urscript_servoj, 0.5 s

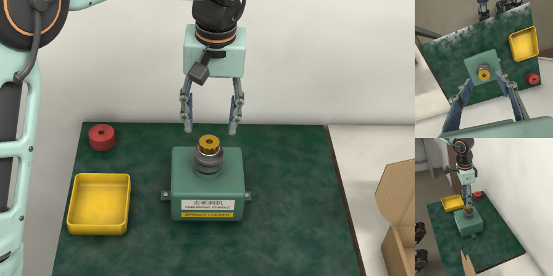R joints 5 28 -28 90 14 66 142, 499 -220 213, 0 0 -100, -4 100 0, 64. Torso joints 287. Camera -219 -247 879, 71 3 -70, 8 -100 4
servoj([0.0829, 0.4846, -0.4870, 1.5687, 0.2425, 1.1441, 2.4826])
rq_move(136)
set_torso([0.287])

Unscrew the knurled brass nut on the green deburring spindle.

servoj([0.0849, 0.5089, -0.4794, 1.5963, 0.2548, 1.0947, 2.4751])
rq_move(155)
